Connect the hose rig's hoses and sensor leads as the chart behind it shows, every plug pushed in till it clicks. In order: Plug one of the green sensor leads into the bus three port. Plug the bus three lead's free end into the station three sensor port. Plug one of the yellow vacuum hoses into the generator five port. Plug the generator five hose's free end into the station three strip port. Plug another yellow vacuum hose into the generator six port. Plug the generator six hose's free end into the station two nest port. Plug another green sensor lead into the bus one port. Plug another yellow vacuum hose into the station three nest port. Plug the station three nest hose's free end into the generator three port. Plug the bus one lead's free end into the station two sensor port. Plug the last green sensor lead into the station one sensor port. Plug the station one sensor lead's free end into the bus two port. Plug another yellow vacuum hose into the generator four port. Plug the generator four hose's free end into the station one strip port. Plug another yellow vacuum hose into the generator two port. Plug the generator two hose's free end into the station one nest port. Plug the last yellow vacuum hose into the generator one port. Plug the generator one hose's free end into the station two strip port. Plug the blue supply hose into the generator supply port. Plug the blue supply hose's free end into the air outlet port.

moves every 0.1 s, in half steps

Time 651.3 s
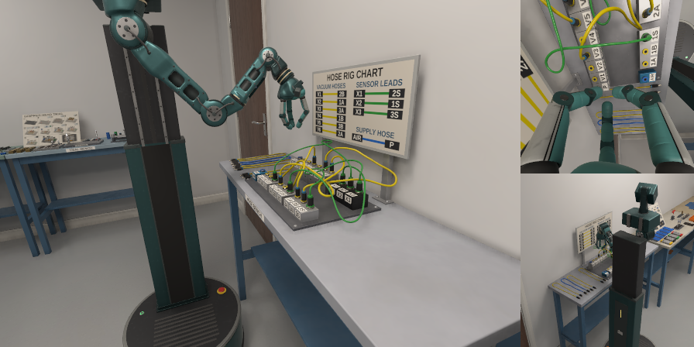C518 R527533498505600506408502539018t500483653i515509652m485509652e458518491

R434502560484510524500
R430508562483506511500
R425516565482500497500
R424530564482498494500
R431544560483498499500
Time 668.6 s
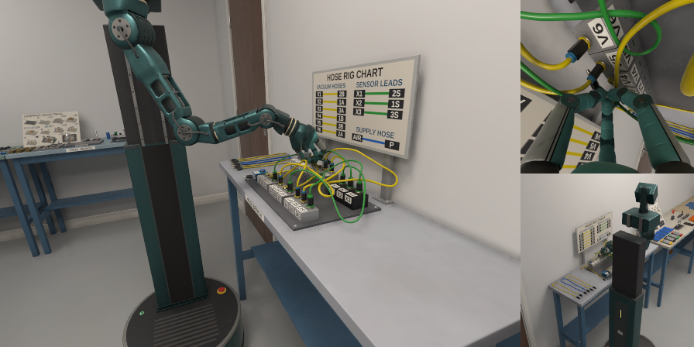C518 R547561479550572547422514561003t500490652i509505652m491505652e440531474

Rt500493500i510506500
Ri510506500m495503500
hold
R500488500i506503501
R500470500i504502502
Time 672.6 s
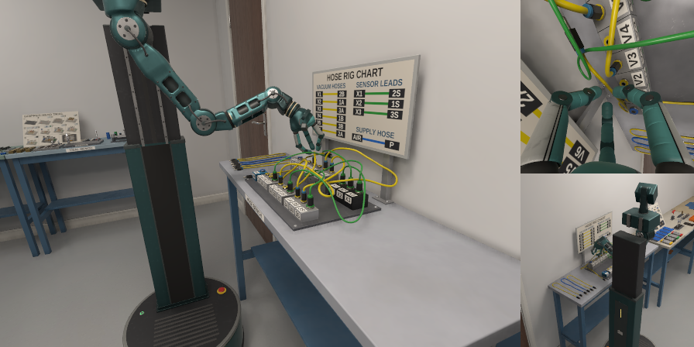C518 R548559499538592513421525556021t500481652i516509652m484509652e448525489

R518542506
R510530505
R504514502
hold
R500500500
R500500500t500503500i498499500m502499500
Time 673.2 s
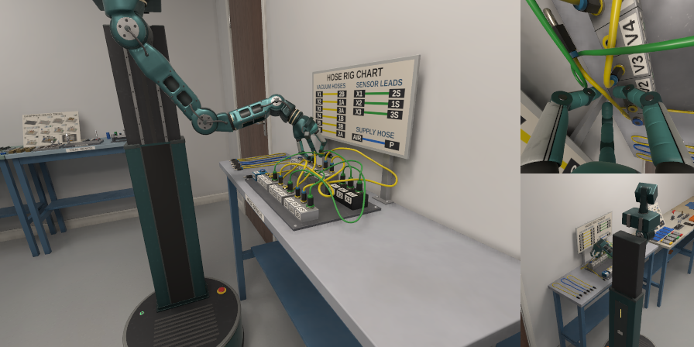C518 R550564500538591513421525556021t500481652i516509652m484509652e450525489

Rt500505500i496497500m504498500
Rt500505500
Rt500505500i495497500m504498500
Rt500505500i495497500m504498500
Rt500501499i498499499m501499499
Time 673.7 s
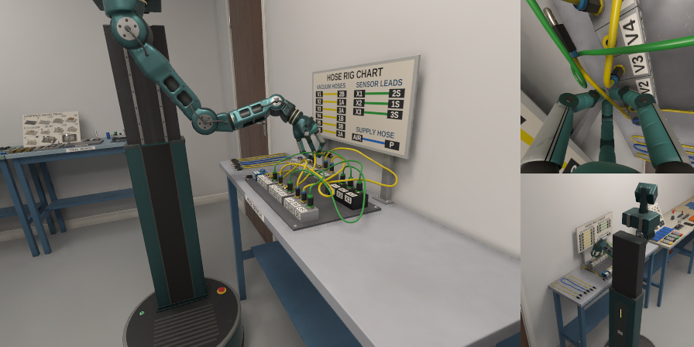C518 R550564500539591513421525556007t500489652i510506653m488507653e450525489

Rt500505498i493496497m507496497
Rt500510495i487492492m514492492
Rt500515493i481489488m520489488
hold
R498500501t500509495
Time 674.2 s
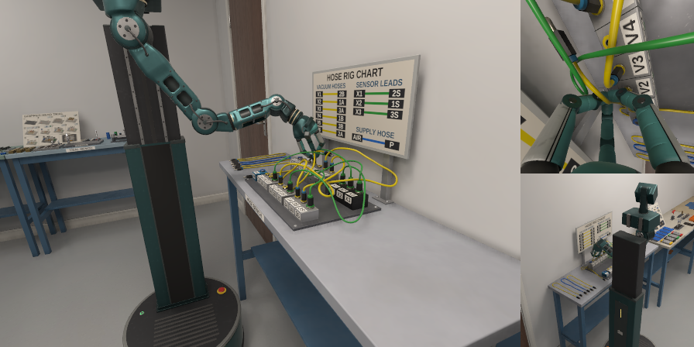C518 R550564500539591513421525556000t500496649i506504651m492504651e450525489

R496498509t500507496i485492490m515491490
R492496521t500506497i487492492m514492492
R489492535t500506497i488493492m513493492
R484490543t500506497i488493493m512493492
R479486553t500505498i490494494m511494494
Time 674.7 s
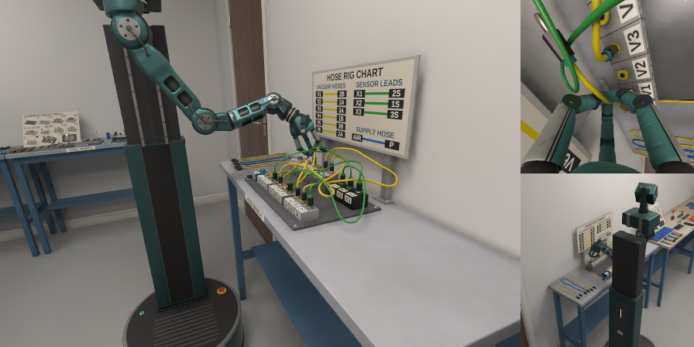C518 R547562508539591513421525556000t500495650i507504651m492505652e448525492

R478482559t500504498i491495495m510494494
R478482559t500503499m509495495
R480482555t500502499i493496496m507496496
R483486544t500501499i494497497m506496496
R488490533t500501500i495497498m505497497
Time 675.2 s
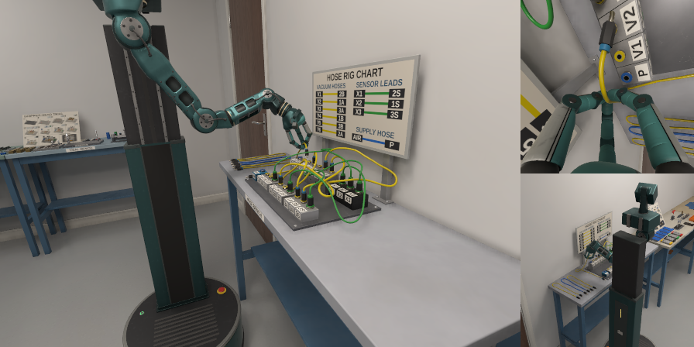C518 R542558522539591513421525556000t500494651i508504652m491505652e447525498

R494494518t500496502i501501501m501500500
R499498506
hold
hold
hold
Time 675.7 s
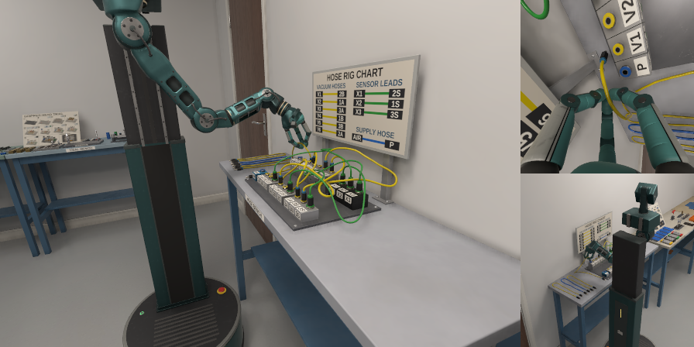C518 R541558523539591513421525556003t500490653i509505653m491505652e447525499

hold
hold
hold
hold
hold
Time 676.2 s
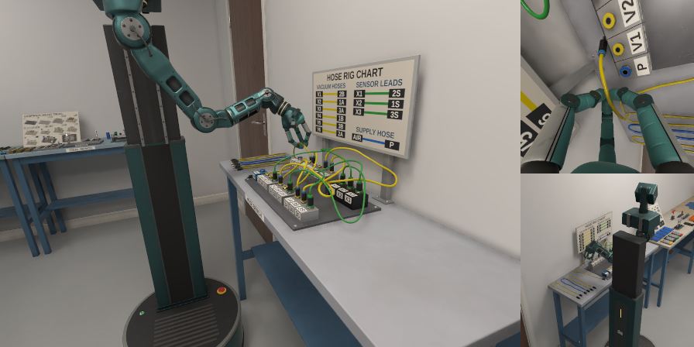C518 R541558523539591513421525556003t500490653i509505653m492505652e447525499

hold
hold
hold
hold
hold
